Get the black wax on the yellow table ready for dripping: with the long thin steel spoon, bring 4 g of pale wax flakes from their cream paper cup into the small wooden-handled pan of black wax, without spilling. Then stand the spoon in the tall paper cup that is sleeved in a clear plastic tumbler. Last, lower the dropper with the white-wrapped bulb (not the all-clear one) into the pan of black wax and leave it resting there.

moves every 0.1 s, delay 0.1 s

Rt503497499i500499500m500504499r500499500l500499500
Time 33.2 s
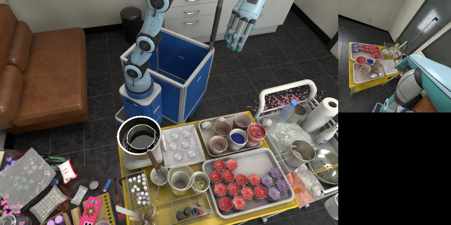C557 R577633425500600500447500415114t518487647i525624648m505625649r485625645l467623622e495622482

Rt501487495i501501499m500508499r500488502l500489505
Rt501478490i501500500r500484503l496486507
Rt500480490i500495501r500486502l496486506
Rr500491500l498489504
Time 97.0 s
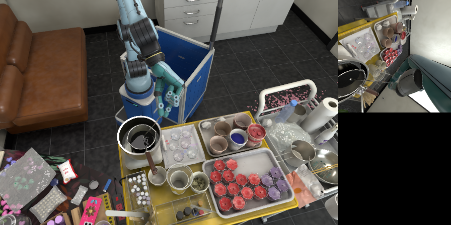C557 R498652351484555418594533504000t521547647i522561650m507554574r488551567l474550561e453615498

R447487504495502464500
R446490504495502463500e511499513
R443495504495502461500
R440501504495502459500
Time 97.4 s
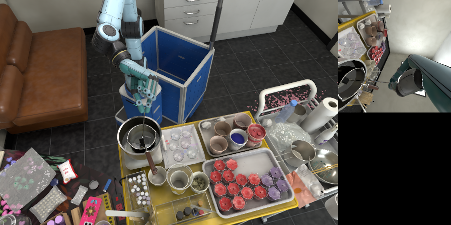C557 R482649353505554416600493501000t520547647i522561650m507554574r488551567l474550561e454616506

R438508504495502457500
R438514505495502456500
R451514504495502465500
R470509502
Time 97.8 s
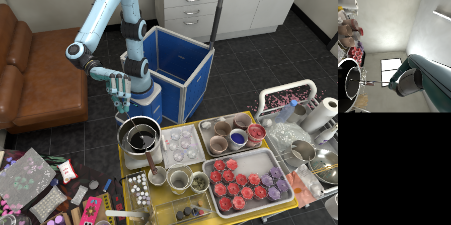C557 R463651355527543414586448501000t520547647i522561650m507554574r488551567l474550561e457615502

R488503501
hold
hold
hold
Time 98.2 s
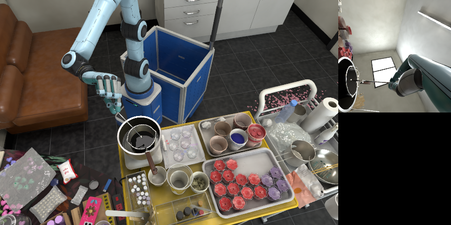C557 R458652355530537412579438501000t520547647i522561650m507554574r488551567l474550561e456615498

hold
hold
R501500500
hold
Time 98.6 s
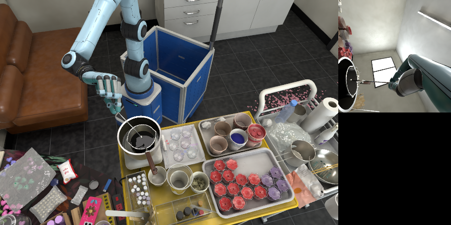C557 R458652355530537412579438501000t520547647i522561650m507554574r488551567l474550561e456615498

hold
hold
R515493494504497510500
R530486489507495521500
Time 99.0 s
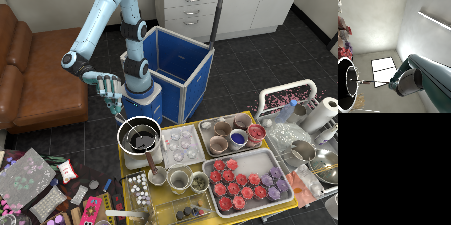C557 R459653355530537412579439501000t520547647i522561650m507554574r488551567l474550561e456615498

R542480485509493529500
R545479484510492533500
R548479486509493534500
R552479489507494534500
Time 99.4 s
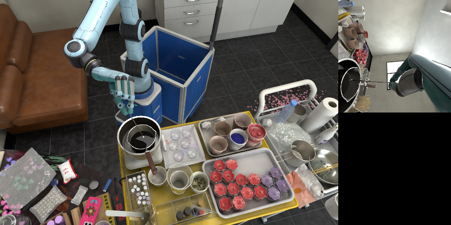C557 R472648350523554419594466504000t520547647i522561650m507554574r488551567l474550561e455615498

R558481494504496532500
R564483499501498530500
R568486503499499526500
R570490506497500522500
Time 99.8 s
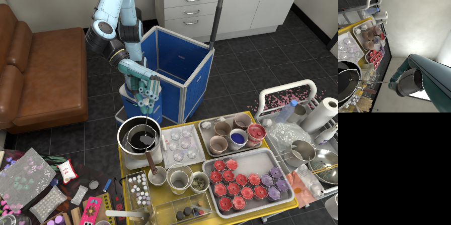C557 R490643348505564423600501507000t520547647i522561650m507554574r488551567l474550561e454614496

R571495508498500516500
R572499507498500511500
R569503501499499508500
R565506492499499506500
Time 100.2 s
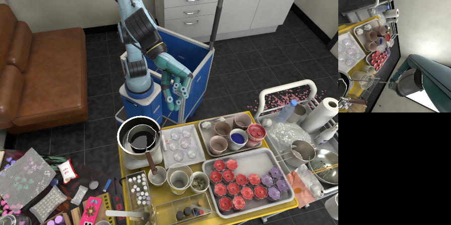C557 R512642350493562422598520506000t520547647i522561650m507554574r488551567l474550561e454614493

R558510477499499504500
R551512465499499503500
R546514454
R543515448
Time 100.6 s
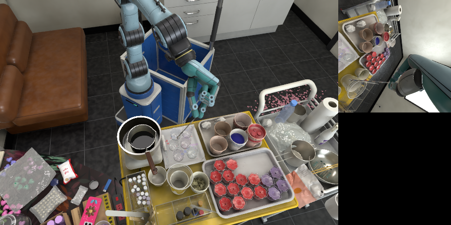C557 R530645343489561421597525507000t520547647i522561650m507554574r488551567l474550561e460615482

R541516445499500501500
R540516445
R538519448499500501500
R533523454
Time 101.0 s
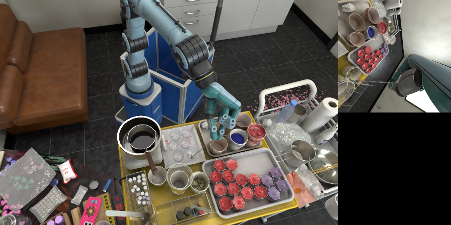C557 R544650325489561422596527507000t520547647i522561650m507554574r488551567l474550561e470619463

R523532465
R513541476
R503547487499499499500
R496550494499499498500
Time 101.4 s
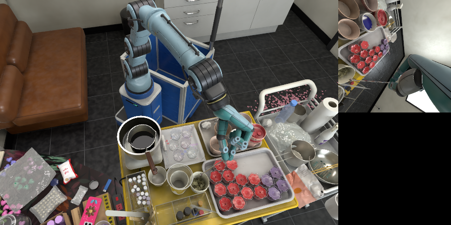C557 R551660314488561421596527506000t520547647i522561650m507554574r488551567l474550561e478625450

R491547498500500495500
R490542499500500493500
R492534499500500493500
R495525500500500495500
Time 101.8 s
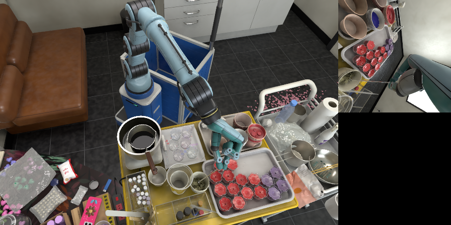C557 R549675313492561421597522507000t520547647i522561650m507554574r488551567l474550561e476625450

R499518500
R503513501500500500500
R506510501500500502500
R507509501500500503500
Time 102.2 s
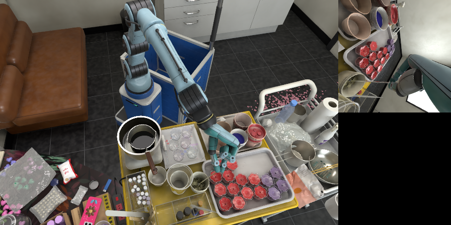C557 R549682313493561421598519507000t520547647i522561650m507554574r488551567l474550561e476625450

R506509501500500503500
R506508501500500503500
R507507501500500504500
R508507501500500504500
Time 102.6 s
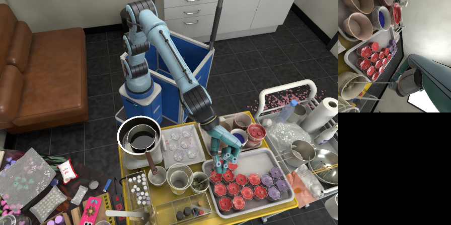C557 R551684313491561421597523507000t520547647i522561650m507554574r488551567l474550561e477626449

R508506501499500505500
R507506501499500506500
R508506501499500507500
R508505501499500507500
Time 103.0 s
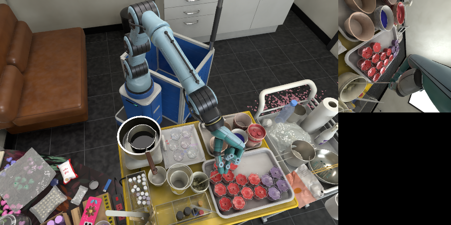C557 R553686313488560421596529507000t520547647i522561650m507554574r488551567l474550561e479626448

R509505501499500507500
R508505501499500507500
R508506501500500508500
R509506501500500508500
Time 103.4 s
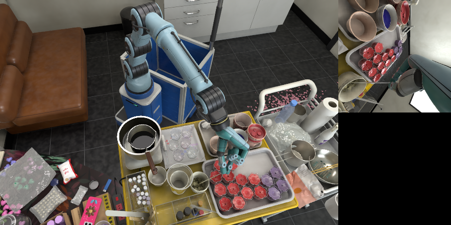C557 R556688313483558420593536506000t520547647i522561650m507554574r488551567l474550561e482628447

R509506501499500509500
R508506501499500509500
R509506501499500510500
R509505501499500510500
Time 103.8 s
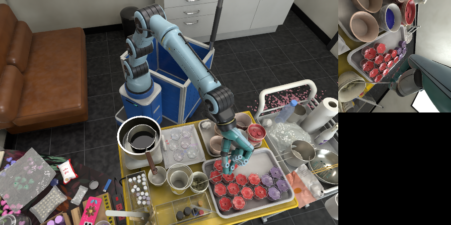C557 R558690314478555420589545506000t520547647i522561650m507554574r488551567l474550561e486629446

R509505501499500511500
R511505501498500512500
R512506501498500513500
R513506502498500515500
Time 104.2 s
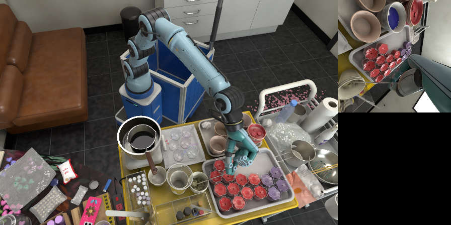C557 R561692314471551419583556506000t520547647i522561650m507554574r488551567l474550561e490631444

R517506502498501519500
R519505502498501522500
R519496502498501521500
R515486502498500518500
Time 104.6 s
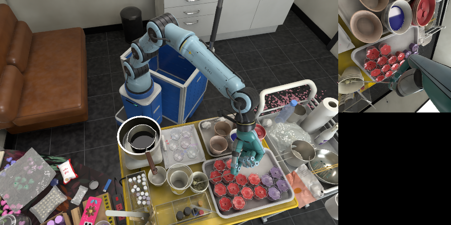C557 R566693314461542418569572504000t520547647i522561650m507554574r488551567l474550561e498636441

R510485502498500512500
hold
hold
hold
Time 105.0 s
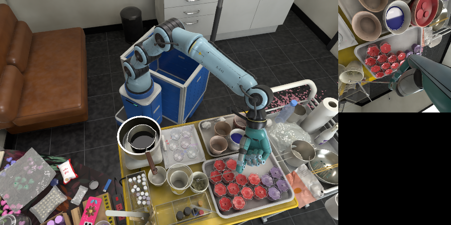C557 R569689315456536417559581503000t520547647i522561650m507554574r488551567l474550561e505640439

hold
R500499500
hold
hold
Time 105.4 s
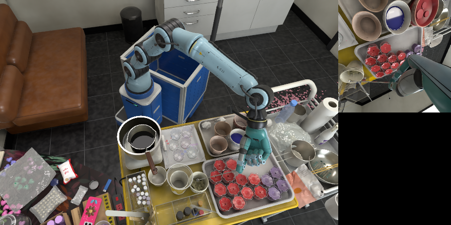C557 R569689315456535417559581503000t520547647i522561650m507554574r488551567l474550561e505640439

R499499500
hold
hold
R488492498501500489500
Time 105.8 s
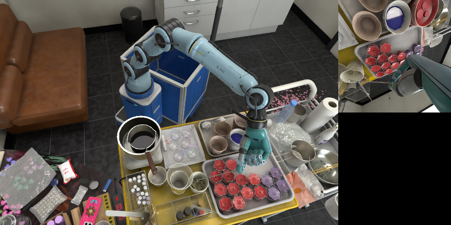C557 R569689315456535417559581503000t520547647i522561650m507554574r488551567l474550561e505640439

R476484497503500477500
R466476496504500468500
R463475496504500465500
R461478496504500464500
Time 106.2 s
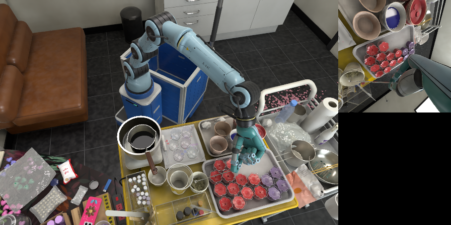C557 R562685314465547419576565505000t520547647i522561650m507554574r488551567l474550561e497635441

R460481496503500465500
R460487496503500467500
R462492495502500471500
R469497496502500478500
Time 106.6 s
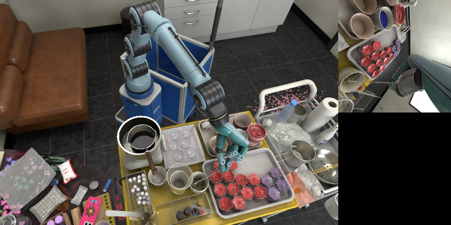C557 R551680313486559421594532507000t520547647i522561650m507554574r488551567l474550561e481627448

R478502497501501485500
R489506498
R498508500500500498500
R503511500500500502500
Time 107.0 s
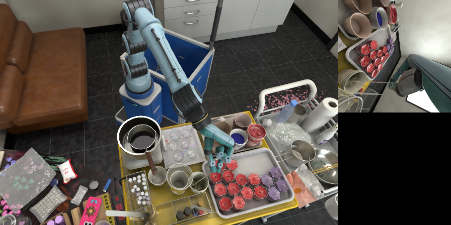C557 R545681312495562422598516507000t520547647i522561650m507554574r488551567l474550561e474625451

R505511501500500503500
R506511501500500504500
R506510501500500504500
R507508501499500505500
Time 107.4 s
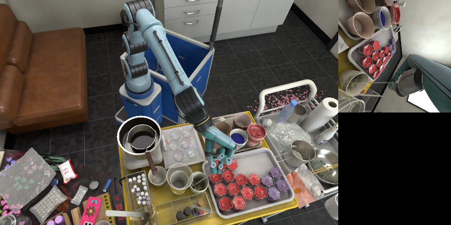C557 R546684312493562422598519507000t520547647i522561650m507554574r488551567l474550561e475625450

R508506501499500505500
R508505501499500506500
R508504501499500506500
R509504501499500507500
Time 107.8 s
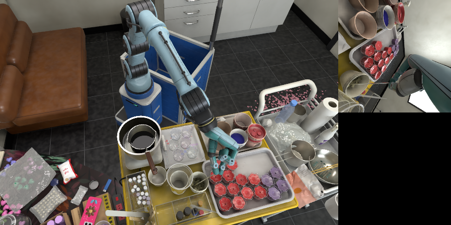C557 R549686312490560421596525507000t520547647i522561650m507554574r488551567l474550561e477626449

R509504501499500507500
R509505501500500507500
R508504501500500507500
R509504501499500507500
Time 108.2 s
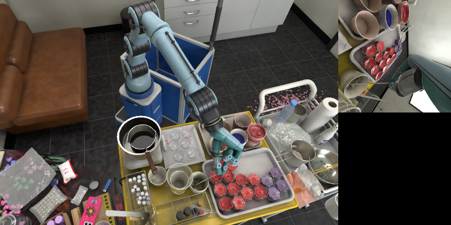C557 R551688313485559421594533507000t520547647i522561650m507554574r488551567l474550561e479627448

R509504501499500507500
R509505501499500507500
R509505501499500507500
R509505501499500507500
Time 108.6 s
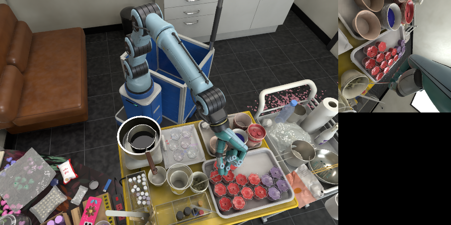C557 R554689313481557420591540507000t520547647i522561650m507554574r488551567l474550561e482628447

R508504501499500508500
R508504501499500508500t504513496i501482493
R509504501499500508500
R509505501499500509500
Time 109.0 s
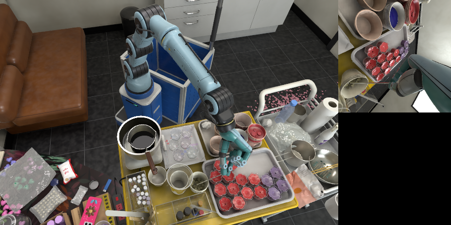C557 R556691313476554419587548506000t519546648i520560649m507554574r488551567l474550561e486629445

R509505501499501509500i503486494
R510505502499501510500
R511505502499500511500t504516494
R510505501499500511500
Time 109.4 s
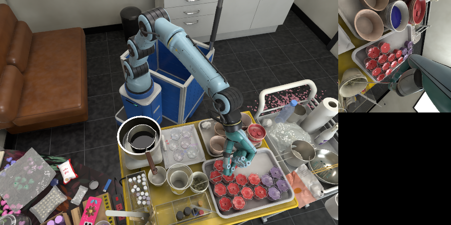C557 R559692314470550419582557505000t520546648i521560649m507554574r488551567l474550561e490631444

R511504501499500512500i501484494
R515505502498500516500
R518505502498500520500
R521497503497500521500
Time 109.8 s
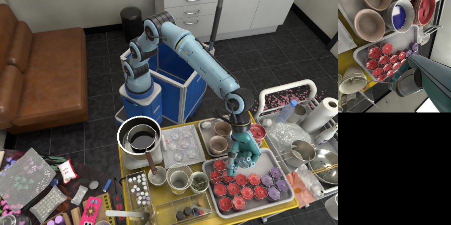C557 R563694314463544418572569505000t520546648i520560649m507554574r488551567l474550561e495634442

R519489502498501519500
R514487502498501513500
hold
hold
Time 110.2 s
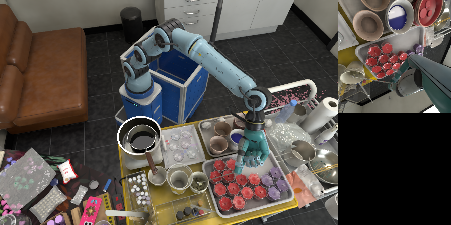C557 R568691314456535417558581503000t520545648i520559649m507554574r488551567l474550561e505640439

hold
hold
hold
hold
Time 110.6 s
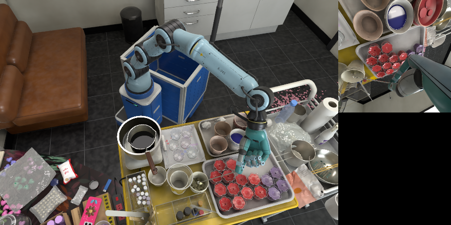C557 R568690314455534417557582503000t520545648i520559649m507554574r488551567l474550561e506641438

hold
R506486501500501507500
R510472502500502513500t502515495i503486494
R509460506500503512500
